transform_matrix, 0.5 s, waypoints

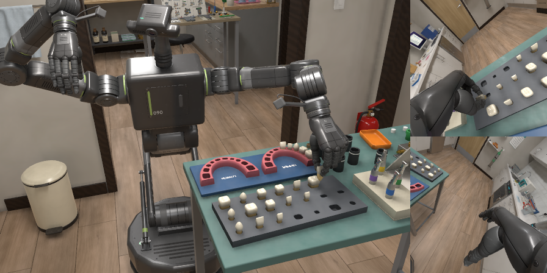R 379 -256 286, 0 0 -100, 100 0 0, 96, tips 15 -12 123, 21 106 124, 4 106 125, -13 107 122, -28 104 102. L 662 363 88, 0 0 -100, -98 -18 0, 2, tips 15 -33 124, 16 -57 125, 7 -44 67, -10 -40 59, -21 -40 53. Base. Camera 1396 -35 617, -87 12 -47, 15 99 -4
right matrix: 0.000 1.000 -0.004 0.379 1.000 0.000 0.001 -0.256 0.001 -0.004 -1.000 0.286; gripper: 0.096; thumb: 0.015 -0.012 0.123; index: 0.021 0.106 0.124; middle: 0.004 0.106 0.125; ring: -0.013 0.107 0.122; little: -0.028 0.104 0.102
left matrix: 0.181 -0.983 0.003 0.662 -0.983 -0.181 -0.001 0.363 0.002 -0.003 -1.000 0.088; gripper: 0.002; thumb: 0.015 -0.033 0.124; index: 0.016 -0.057 0.125; middle: 0.007 -0.044 0.067; ring: -0.010 -0.040 0.059; little: -0.021 -0.040 0.053
base: 0.000 0.000 0.000

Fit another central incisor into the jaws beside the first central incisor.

right matrix: 0.000 1.000 -0.003 0.379 1.000 0.000 0.002 -0.255 0.002 -0.003 -1.000 0.287
left matrix: 0.268 -0.964 -0.001 0.531 -0.964 -0.268 -0.002 0.335 0.001 0.002 -1.000 0.104; gripper: 0.000; thumb: 0.016 -0.045 0.121; index: 0.018 -0.045 0.121; middle: 0.007 -0.045 0.063; ring: -0.010 -0.041 0.057; little: -0.021 -0.041 0.051
